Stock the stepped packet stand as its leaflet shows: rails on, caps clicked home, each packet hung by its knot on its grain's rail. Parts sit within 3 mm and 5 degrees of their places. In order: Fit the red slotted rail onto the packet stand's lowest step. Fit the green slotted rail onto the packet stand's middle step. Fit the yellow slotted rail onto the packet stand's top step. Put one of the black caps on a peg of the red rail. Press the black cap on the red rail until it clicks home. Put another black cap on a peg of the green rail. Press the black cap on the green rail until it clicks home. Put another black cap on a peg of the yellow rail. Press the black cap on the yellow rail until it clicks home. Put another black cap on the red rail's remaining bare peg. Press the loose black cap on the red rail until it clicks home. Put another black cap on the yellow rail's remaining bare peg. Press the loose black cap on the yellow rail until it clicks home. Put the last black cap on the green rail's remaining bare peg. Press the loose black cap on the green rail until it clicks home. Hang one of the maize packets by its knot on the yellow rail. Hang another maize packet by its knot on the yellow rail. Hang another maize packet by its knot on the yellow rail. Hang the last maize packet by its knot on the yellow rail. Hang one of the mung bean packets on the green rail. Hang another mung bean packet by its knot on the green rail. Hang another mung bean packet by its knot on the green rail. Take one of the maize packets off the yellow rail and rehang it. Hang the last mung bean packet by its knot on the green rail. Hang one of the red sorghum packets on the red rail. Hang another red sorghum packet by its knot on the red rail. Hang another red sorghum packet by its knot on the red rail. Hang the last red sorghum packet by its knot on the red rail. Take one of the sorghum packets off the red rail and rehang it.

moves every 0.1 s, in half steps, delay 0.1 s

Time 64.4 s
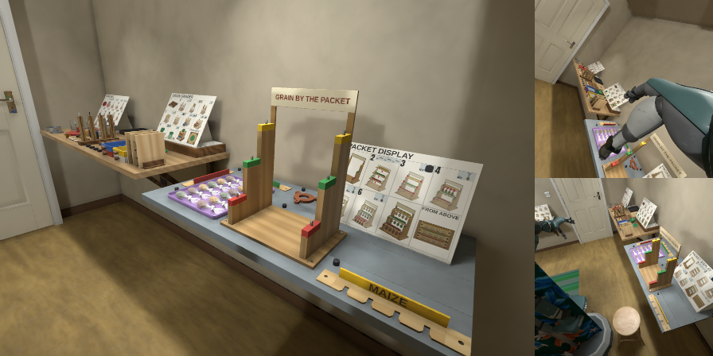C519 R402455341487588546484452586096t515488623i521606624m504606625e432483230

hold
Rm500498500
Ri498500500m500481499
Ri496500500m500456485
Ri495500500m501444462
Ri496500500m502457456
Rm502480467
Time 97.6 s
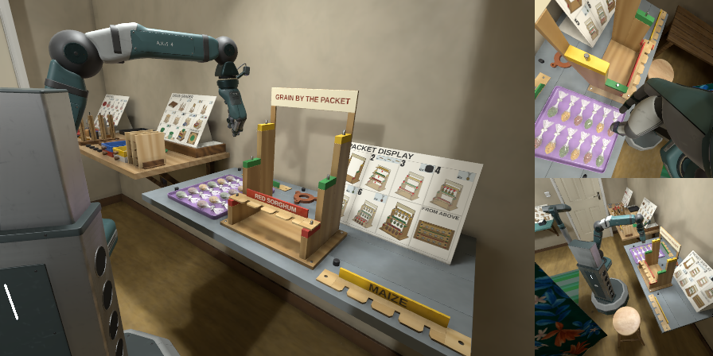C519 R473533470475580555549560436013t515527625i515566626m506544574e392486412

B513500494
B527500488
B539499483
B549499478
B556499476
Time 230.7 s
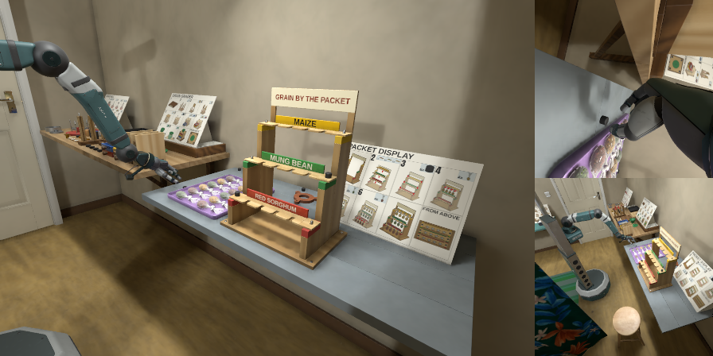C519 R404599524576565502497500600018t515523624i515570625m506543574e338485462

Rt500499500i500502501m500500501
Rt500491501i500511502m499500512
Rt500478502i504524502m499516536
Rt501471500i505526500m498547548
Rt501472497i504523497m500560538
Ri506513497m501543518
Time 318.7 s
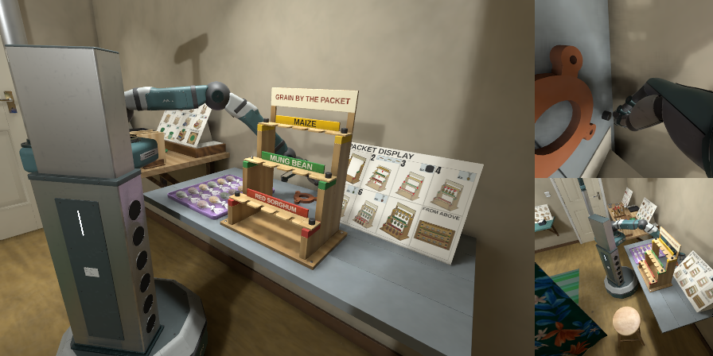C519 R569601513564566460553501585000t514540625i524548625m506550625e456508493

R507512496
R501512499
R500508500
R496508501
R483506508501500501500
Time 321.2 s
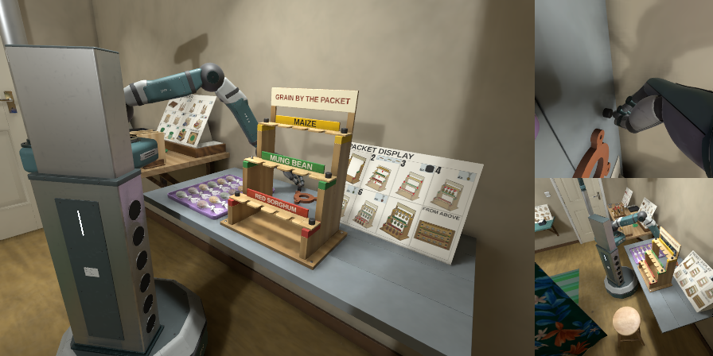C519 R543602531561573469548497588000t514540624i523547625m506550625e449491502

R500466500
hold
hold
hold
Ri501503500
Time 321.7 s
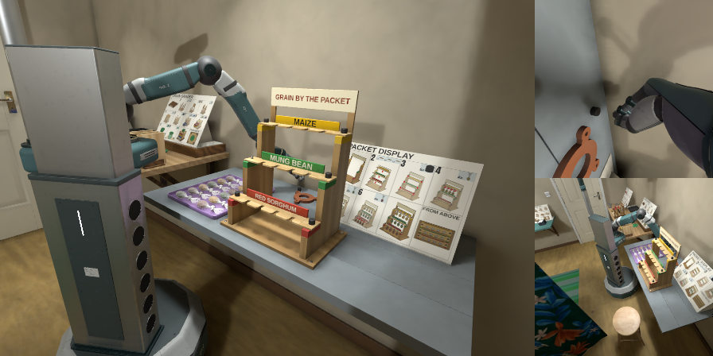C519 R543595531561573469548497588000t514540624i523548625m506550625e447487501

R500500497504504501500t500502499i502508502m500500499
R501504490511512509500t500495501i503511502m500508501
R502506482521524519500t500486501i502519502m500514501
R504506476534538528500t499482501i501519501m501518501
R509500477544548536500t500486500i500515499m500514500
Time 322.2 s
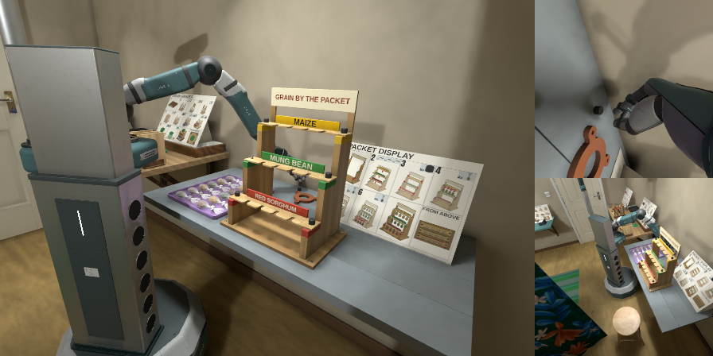C519 R543597528550582472559492580012t514533624i525559628m506559626e448487500

R511498486548556540500t500493499i499509498
R509492497546558538500t501498500i499504499
R503484509542556537500t501500500i499501499
R498478516535548533500
R498482516525536523500t501501500
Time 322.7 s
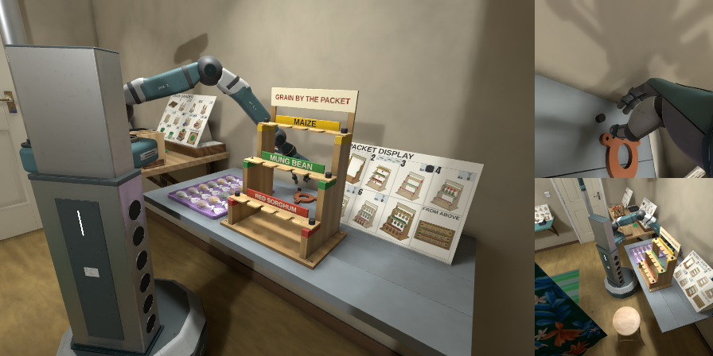C519 R543595528508600497593494536033t514523624i524570625m506570626e449487497

R500490508515524513500t501501500
R501496504
R499498501501502501500
R499500501
hold
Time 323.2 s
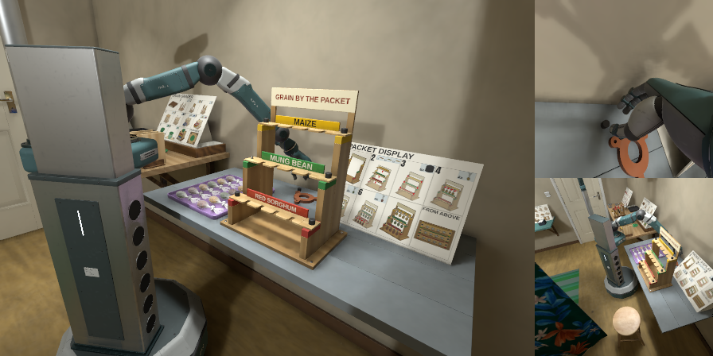C519 R542593530499600506598499521032t515524624i524570625m506570626e449487497

R499508501t500501500m500499500
R500520503t501507499i499497500m500496499
R500536503t500502500i499500500m500499500
R500550503t500507499i500497500m500496499
R500552503t500503500i500496500m500496500
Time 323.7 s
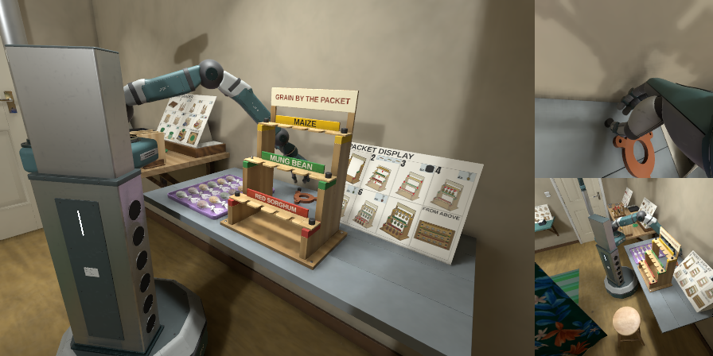C519 R542599531499600506598500521026t516527624i523569625m506568625e450490498

R500542503500500500500m500495500
R500526500t500502500i500496500m500496500
R499512499i500496500m500496500
Rt500502500i500496500m500495500
Ri500496500
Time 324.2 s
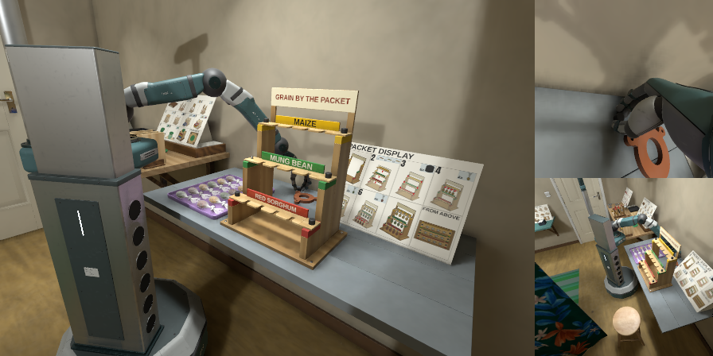C519 R542607531499600506598500522016t516531624i523563625m506561625e452496499

Rt500502500i500496500m500495500
Rt500498500i500496500m500501500
Ri500495500
Ri500495500
Rt500503500i500500499m500497500
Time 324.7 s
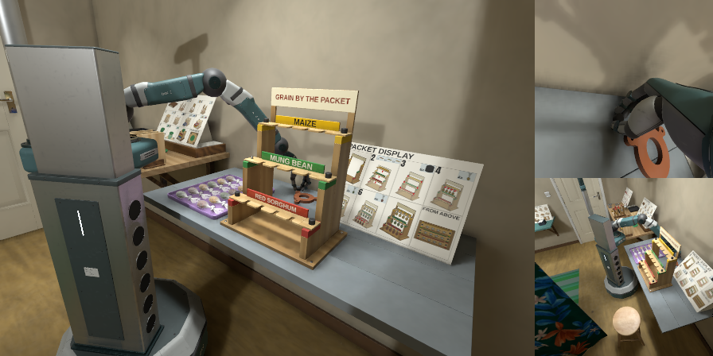C519 R542607531499600506598500522015t515529624i524557626m506560625e452496498

Rt500509499i500499499m500495499
Rt501510498m500495498
Rt501509498i499497499m500496498
Rt501509498i499495499m499495498
Rt501510497i499494498m499494498
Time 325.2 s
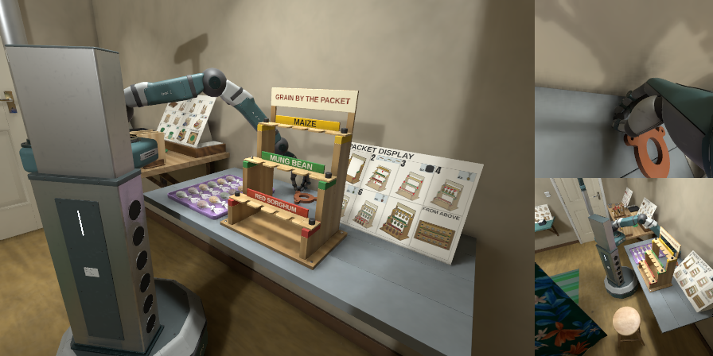C519 R542607531499600506598500522011t516532624i524558625m507558625e452496498

R500494500i499494498
R500478500t501512497i499493498m500493498
R493456499t500512496m500493497
R476436496499498501500t500513496
R451428495
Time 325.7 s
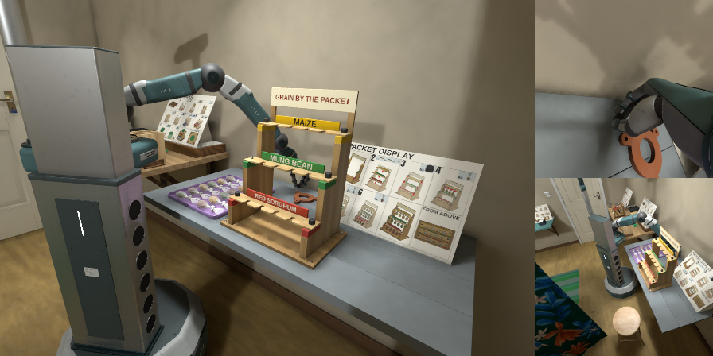C519 R541600531499600506598500522010t516532624i524557625m506557625e451492498

R422432492500498503500t501515495i498493497m500493496
R402438490t501517495i498492497m500492496
R395438488500498503500
R395438488500498503500
R395440491500496503500
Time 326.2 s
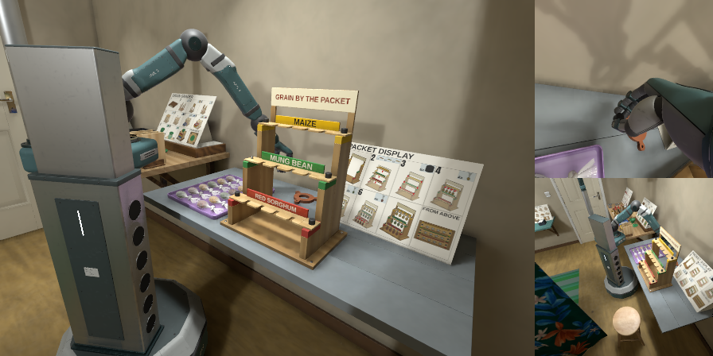C519 R518582528498600506597500524009t516533624i524556625m507557625e437467496

R395440491
R394440489503498503500
R394440489
R394440489503496500500
R398440491504496499500
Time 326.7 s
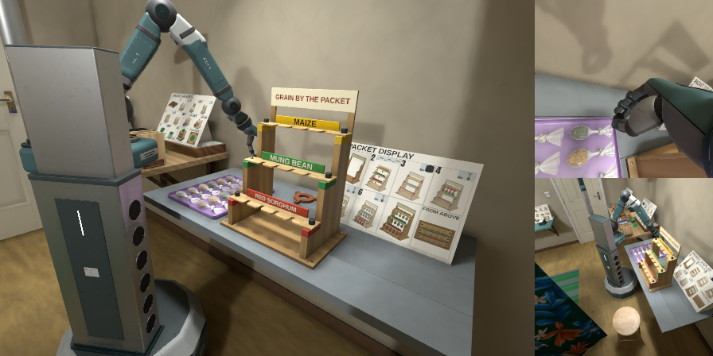C519 R489566525498600508597500526009t516533624i524556625m507558625e414447490

R405446492504498499500
R418456494504498499500
R439468495503498500500
R462480498501498501500
R482492501
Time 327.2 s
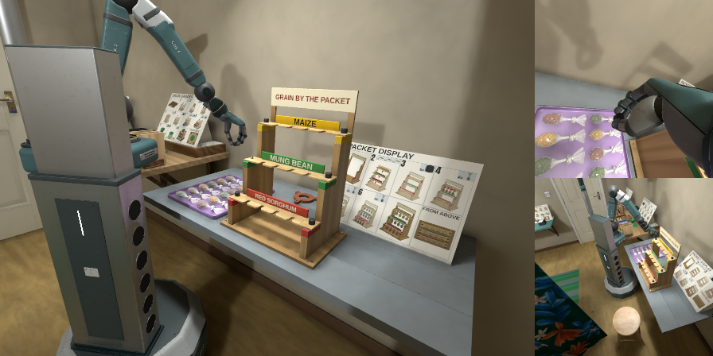C519 R468554523500599512596496528009t516533624i524556625m507558625e390437481

hold
hold
hold
B499500496
B495500484
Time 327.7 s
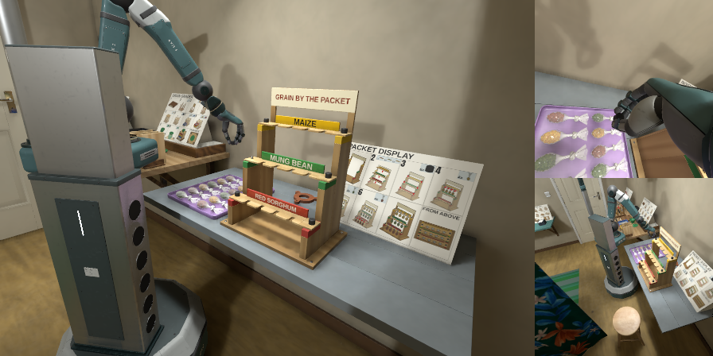C519 R467553523500599512596497528009t516533624i524556625m507558625e387437481

B489500467
R501500496 B484501455
B481501451
B481501454
B485500461
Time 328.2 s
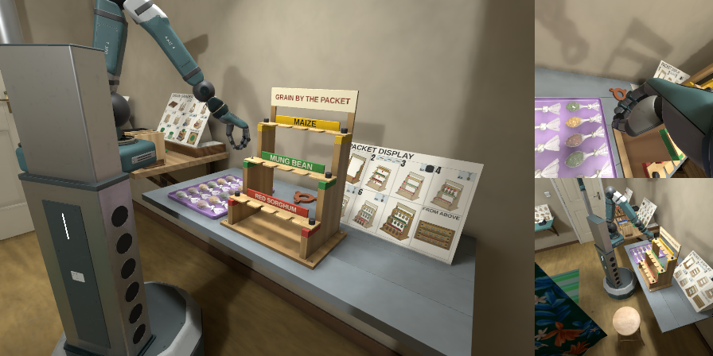C519 R475553499502599512599497512009t516533624i524556625m507558625e389437472

B491500476
R500500503 B495500490
R500500503 B488500498
B474500499
B463499504
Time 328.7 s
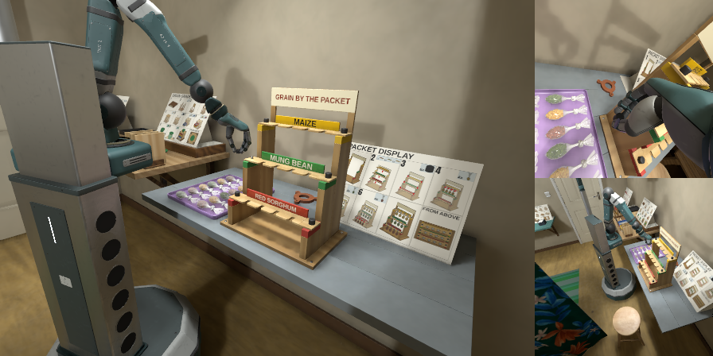C519 R476554486502599511600497505009t516533624i524556625m507558625e389437464

Rt502517494 B463499508
B474499507
hold
hold
hold
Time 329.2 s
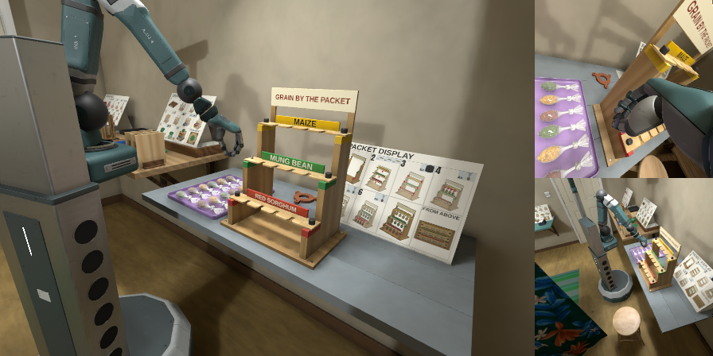C519 R470553474502599512600497506009t516533624i524557625m507558625e383437450

hold
hold
hold
hold
hold
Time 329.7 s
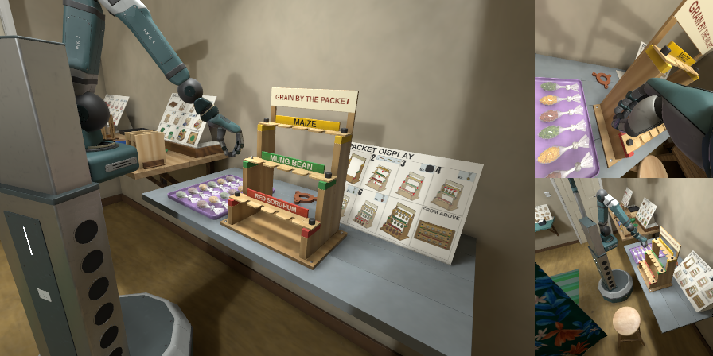C519 R470553474502599512600497506009t516533624i524557625m507558625e383437450

hold
hold
R507490493499502501500 B500500500
R517478483
R533466470496504501500
R547462462494506503500
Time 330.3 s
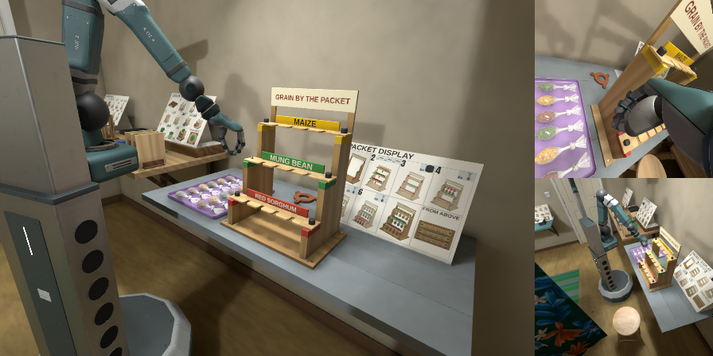C519 R472551472502599511600497505009t516533624i524557625m507558625e383436450

R560472461494506503500
R567488465496506501500
R557498478
R541502490499500501500
R521502496
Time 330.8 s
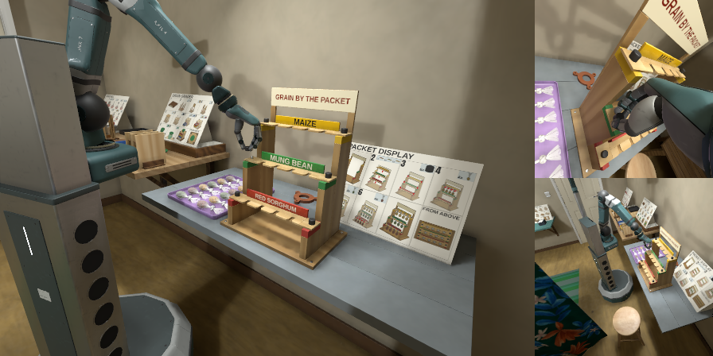C519 R487546464500600507600500500009t516533624i524557625m507558625e390438449

hold
hold
hold
R500512500
R500524500501502499500
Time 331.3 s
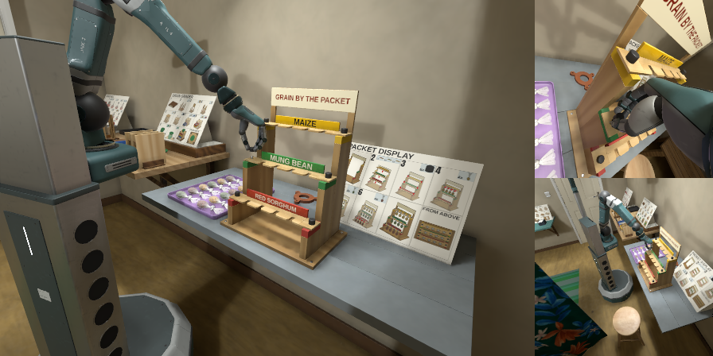C519 R490546463500600507600500500009t516533624i524557625m507558625e392439449

R501524501
R500518500500500500500
hold
R500504500
hold
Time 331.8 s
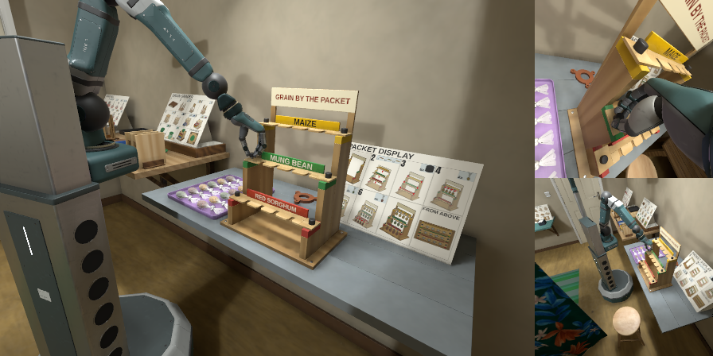C519 R490551463500600507600500500009t516533624i524557625m507558625e395440450

hold
R500502500t501515495m499493497
Rt500507498i499496499m500497499
R500502500t500499500i500501500m500501500
Rt500497500i500503500m500503500
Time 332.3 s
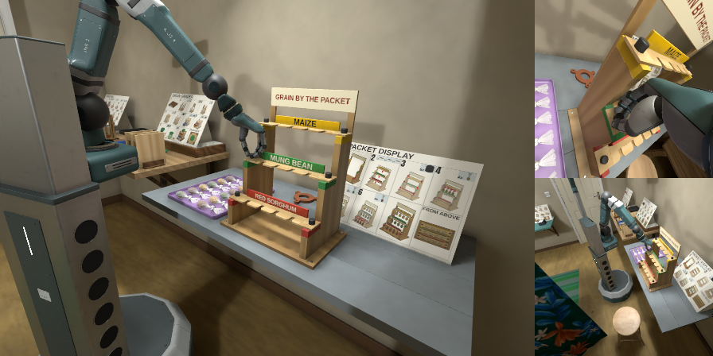C519 R490551463500600507600500500010t516533624i525557626m507558626e396440450

R499492499t500496500i500505500m500505500
R496482499t500495500i500508500m500507500
R490478496t499497500
R484484493t499500500i499503500
R483494491
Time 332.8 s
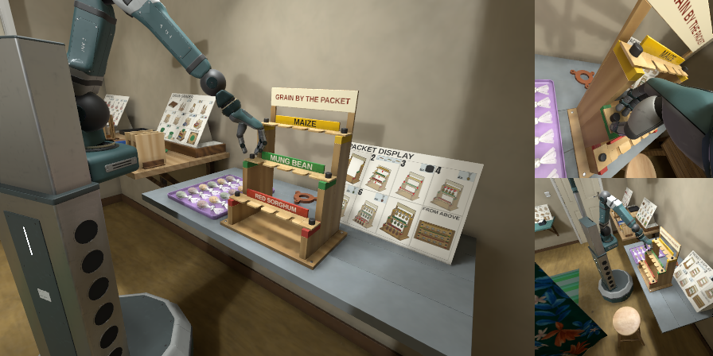C519 R488548463500600507600500500023t516527624i525565626m507565626e393439449

R484502493500500500500m500499500
R490510496m500499500
R497518497
R500520497
R499524499
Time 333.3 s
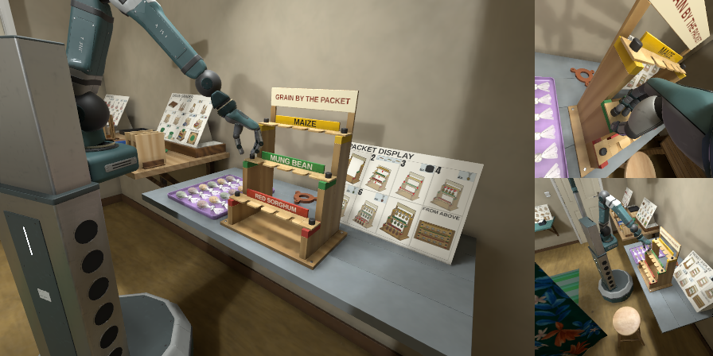C519 R486549461501600507600499499021t515528624i523564625m507565626e391438449

R496524499
Ri501503501
hold
R496522499i501504502
hold
R496512499
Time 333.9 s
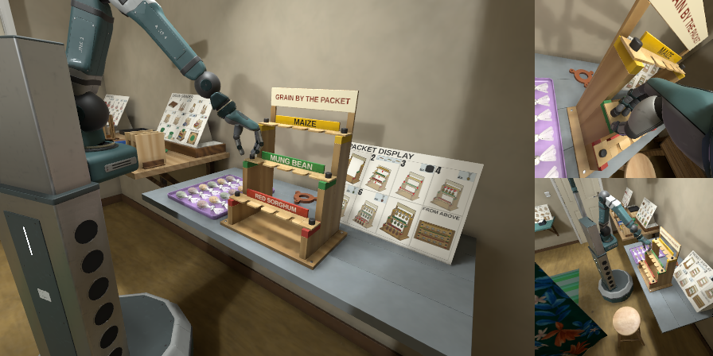C519 R486549461503600507600497499020t515528624i524562624m507565626e391438449

R496504499i501505502
R497496500i501505502
R499486499
R501476499i500502500
R500470500i499498499
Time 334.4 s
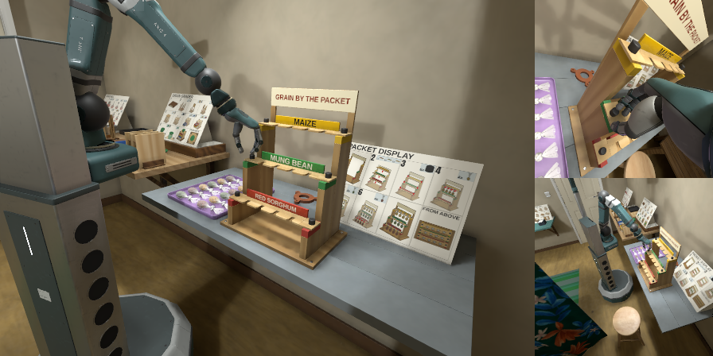C519 R485547461500600507600500499023t515528624i525568627m507565626e390438449

R500468500i499497499
R500472500
R501484499
R501494499500500500500
hold
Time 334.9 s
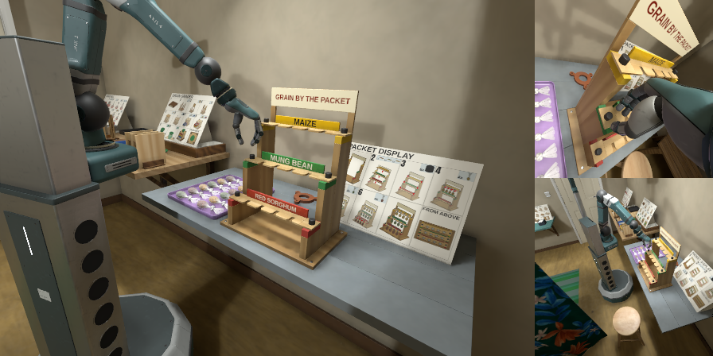C519 R485540461500600506600500499022t515528624i524565626m507565626e385437448

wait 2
Rt500496501i500506501m499497497
Rt499484502i498519502m498485485
Rt500470501i498532500m499479468
Rt500465498i494532498m501483456
Rt501473497i495523496m501492468
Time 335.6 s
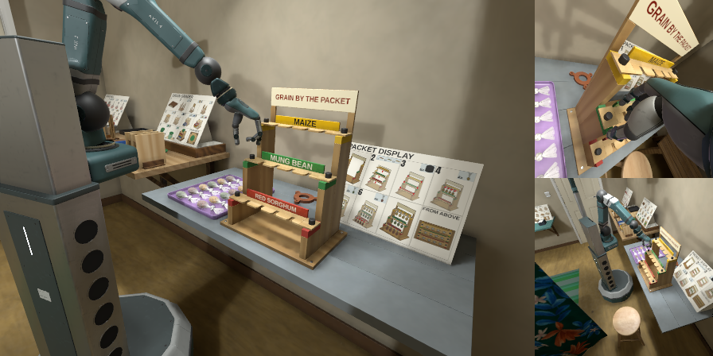C519 R485540461500600506600500499044t515509627i522589627m505546603e385437448

Ri494511497m501500481
Rm500501493
Rm500501496
R497500500501502501500t499504501i499493501
R487496501506508506500t500516501i500488501
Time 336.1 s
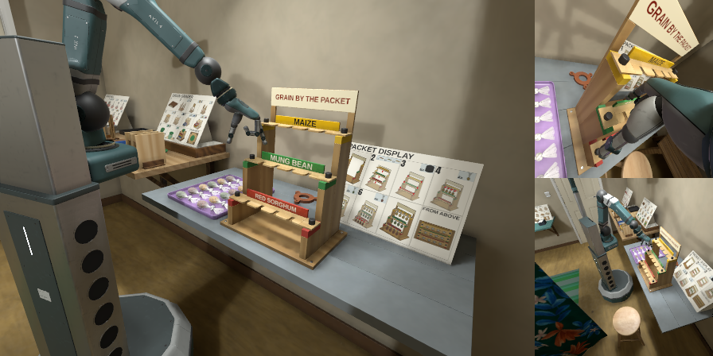C519 R485541461500600507600500499071t516488623i515605624m506544575e385437448

R473494501513518510500i500487501
R455492505520530517500t500512500i500488500
R443492514525542526500t500510500i500488500
R446500528528550534500t500513500i500488500
R456512544527554541500t500513500i500488500
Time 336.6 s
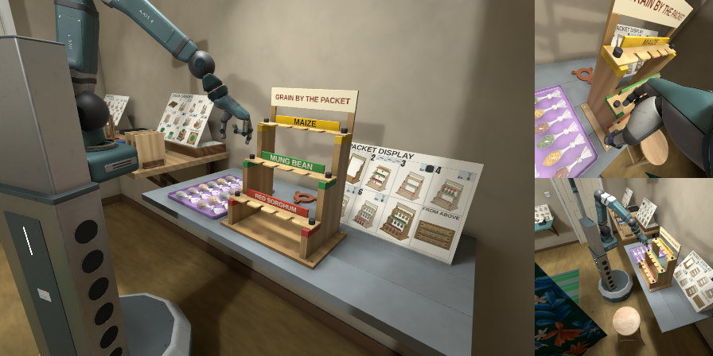C519 R474539464489596525595518474042t515507625i515584625m506544575e379436448

R474526562520552548500t500511500i500488500
R494540576512550550500t500509500i500495500
R511554585504546550500t500502500i500495500
R519562588495544547500t500502500
R525566585488544542500
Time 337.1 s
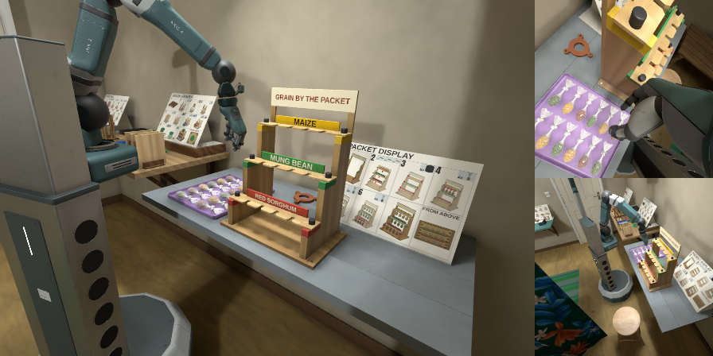C519 R471548484467582547557557441023t515521625i515573626m506544574e394439453

R529568578483544539500t500507499i500492499m500500498
R534566568477548537500t500503499i500497499m500500499
R538566558472552534500t500501500i500501500m500500501
R542566548467554530500m500500501
R545568540463554525500
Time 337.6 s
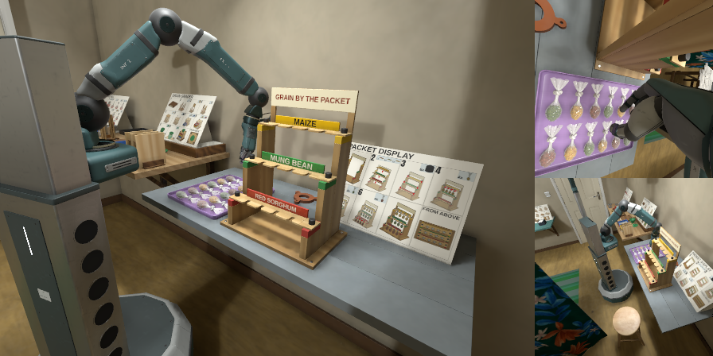C519 R479567503461579548501552415018t515524624i516569625m506543574e424459470

R539570531459554518500
R532572524456554512500
R525568514458554505500
R521562504460550497500
R516546499472538494500
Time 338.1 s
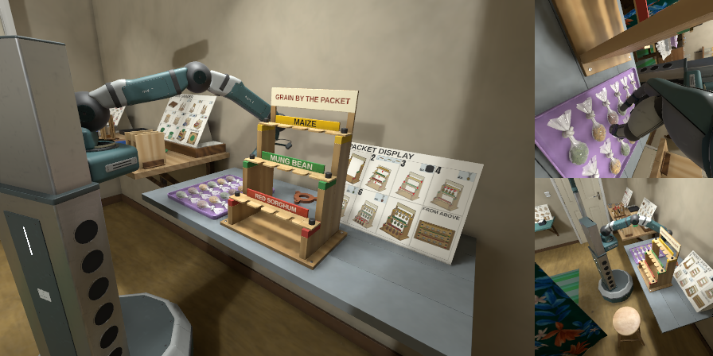C519 R488586510471590532451514414020t515523624i516571625m506544574e441493483

R510530499480526494500
R506514497490514496500
hold
hold
hold
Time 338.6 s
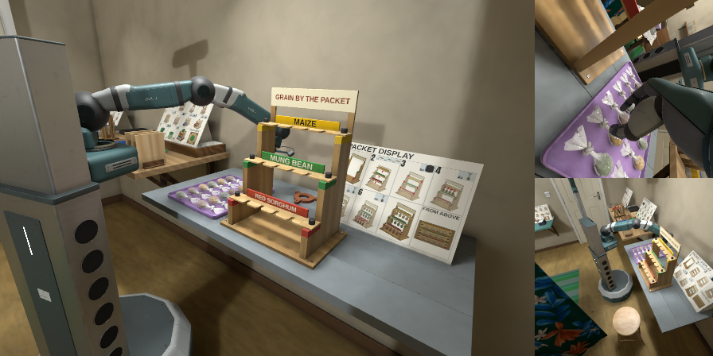C519 R491592509478595524437506422020t515523624i516571625m506544574e444504485

R499514504500498500500t500502500i500499500
R497530506501496501500t500501500
R496546510
R494552511500496500500t500505500i500495500
R494546508
